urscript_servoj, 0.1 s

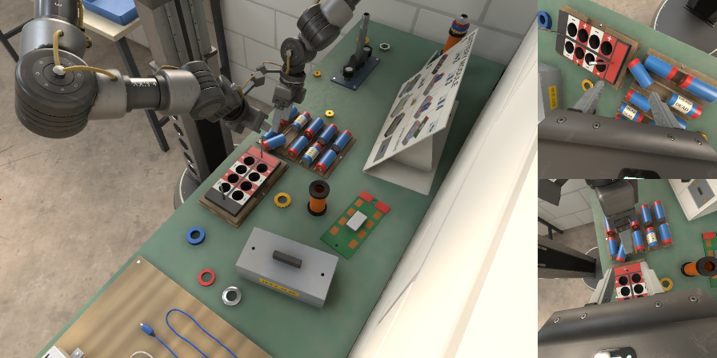R joints 77 38 -114 117 -34 -7 58, 380 -104 1013, -9 56 -83, 99 17 0, 46. L joints 73 10 -125 107 -33 -28 15, 358 -1 924, 4 -37 -93, -36 86 -36, 78. Torso joints 945. Base. Camera 894 -529 1708, -43 38 -82, 70 71 -4
servoj([1.3476, 0.6677, -1.9952, 2.0489, -0.5858, -0.1233, 1.0087]) # right
rq_move(149) # right
servoj([1.2789, 0.1738, -2.1739, 1.8683, -0.5798, -0.4905, 0.2544]) # left
rq_move(74) # left
set_torso([0.945])
set_base([0.000, 0.000, 0.0000])

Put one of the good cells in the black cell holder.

servoj([1.3477, 0.6689, -1.9952, 2.0496, -0.5855, -0.1230, 1.0081]) # right
servoj([1.2968, 0.0916, -2.1920, 1.8169, -0.6686, -0.4359, 0.2037]) # left
set_base([0.000, 0.000, -0.0006])
